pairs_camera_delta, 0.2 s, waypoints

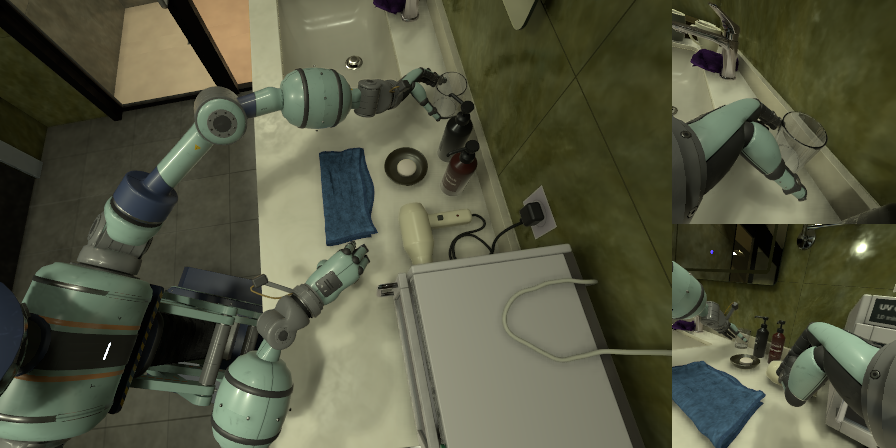R 33 46 679, 37 -37 86, 71 -49 -51, 0, tips 21 44 80, 17 48 124, 6 44 75, -10 40 66. L 262 -322 839, 85 30 42, -18 94 -31, 96, tips 15 12 123, 21 -101 126, 4 -106 125, -13 -107 121. Camera 774, -11 -32 -94

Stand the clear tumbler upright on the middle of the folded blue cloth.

R: position x=+0 y=+0 z=+0 thumb thumb_x=+0 thumb_y=+0 thumb_z=+0 index index_x=+0 index_y=+0 index_z=+0 middle middle_x=+0 middle_y=+0 middle_z=+0 ring ring_x=+0 ring_y=+0 ring_z=+0 | L: position x=+4 y=-4 z=+0 rotation rx=-0.3 ry=+0.6 rz=-0.1 thumb thumb_x=+0 thumb_y=+0 thumb_z=+0 index index_x=+0 index_y=-4 index_z=-1 middle middle_x=+0 middle_y=+0 middle_z=+0 ring ring_x=+0 ring_y=+0 ring_z=+0
